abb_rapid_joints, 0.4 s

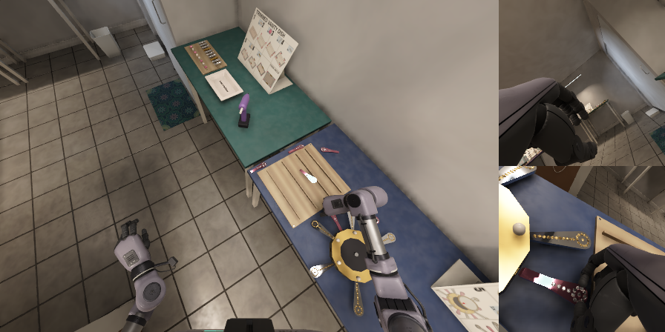R joints -7 30 108 53 -96 -87, 343 -370 4, 9 -25 -96, -14 96 -26, 11, tips 14 27 109, 22 61 109, 5 45 63, -12 43 56, -28 40 51. L joints -55 24 117 -96 -52 125, 261 400 144, 63 44 -64, -53 -37 -77, 34, tips 15 -22 125, 23 -72 125, 5 -72 125, -11 -40 66, -27 -38 59. Torso joints 634. Base. Head 0 66. Camera 220 0 786, 41 0 -91, 0 -100 0
T_ROB_R: MoveAbsJ [-6.8,30.4,108.3,52.5,-95.8,-87.4], vmax, fine, tool0;
T_ROB_R: g_MoveTo 10.5;
T_ROB_R: Set_thumb [13.8,27.4,109.4];
T_ROB_R: Set_index [22.2,61.1,109.1];
T_ROB_R: Set_middle [5.0,44.7,63.0];
T_ROB_R: Set_ring [-11.8,42.9,55.6];
T_ROB_R: Set_little [-27.8,40.3,50.6];
T_ROB_L: MoveAbsJ [-54.8,23.9,117.3,-95.6,-52.0,125.0], vmax, fine, tool0;
T_ROB_L: g_MoveTo 34.5;
T_ROB_L: Set_thumb [15.0,-22.2,124.6];
T_ROB_L: Set_index [22.7,-71.8,125.5];
T_ROB_L: Set_middle [5.0,-71.5,125.2];
T_ROB_L: Set_ring [-11.3,-39.7,65.8];
T_ROB_L: Set_little [-27.1,-37.7,59.0];
Set_torso [634.3];
Set_base [0.0,0.0,0.0];
Set_head [0.1,65.9];

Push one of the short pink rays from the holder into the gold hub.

T_ROB_R: MoveAbsJ [-8.8,32.3,109.8,54.4,-93.3,-86.8], vmax, fine, tool0;
T_ROB_R: g_MoveTo 0.0;
T_ROB_R: Set_thumb [18.4,47.0,97.6];
T_ROB_R: Set_index [21.1,47.8,103.4];
T_ROB_R: Set_middle [5.0,44.8,63.0];
T_ROB_R: Set_ring [-11.6,43.0,55.6];
T_ROB_R: Set_little [-27.6,40.3,50.5];
T_ROB_L: Set_thumb [15.1,-21.7,124.7];
T_ROB_L: Set_index [23.1,-71.8,125.5];
T_ROB_L: Set_ring [-11.4,-39.7,65.8];
T_ROB_L: Set_little [-27.4,-38.0,58.4];
Set_base [-0.1,-0.1,0.0];
